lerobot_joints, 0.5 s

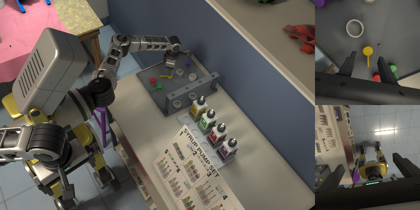R joints 161 4 -124 64 -19 107 -131, 340 -25 587, 0 0 -100, 0 -100 0, 110. L joints 102 137 -113 65 88 -73 -32, -76 703 71, 0 0 -100, 62 -79 0, 48. Torso joints 482. Base. Camera 642 -20 1302, -40 36 -84, 62 78 4
{"right_j1.pos": 160.9, "right_j2.pos": 3.7, "right_j3.pos": -123.6, "right_j4.pos": 64.3, "right_j5.pos": -18.6, "right_j6.pos": 106.8, "right_j7.pos": -131.0, "right_grip.pos": 100, "left_j1.pos": 102.0, "left_j2.pos": 137.1, "left_j3.pos": -113.2, "left_j4.pos": 64.8, "left_j5.pos": 88.1, "left_j6.pos": -73.0, "left_j7.pos": -32.2, "left_grip.pos": 43, "t1.pos": 481.6, "forward.pos": 0.0, "left.pos": 0.0, "turn_left.pos": 0.0}

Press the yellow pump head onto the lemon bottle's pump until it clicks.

{"right_j1.pos": 160.9, "right_j2.pos": 3.7, "right_j3.pos": -123.6, "right_j4.pos": 64.3, "right_j5.pos": -18.6, "right_j6.pos": 106.8, "right_j7.pos": -131.0, "right_grip.pos": 100, "left_j1.pos": 107.4, "left_j2.pos": 136.2, "left_j3.pos": -119.0, "left_j4.pos": 60.8, "left_j5.pos": 86.8, "left_j6.pos": -69.6, "left_j7.pos": -34.0, "left_grip.pos": 38, "t1.pos": 481.6, "forward.pos": 0.0, "left.pos": 0.0, "turn_left.pos": 0.0}
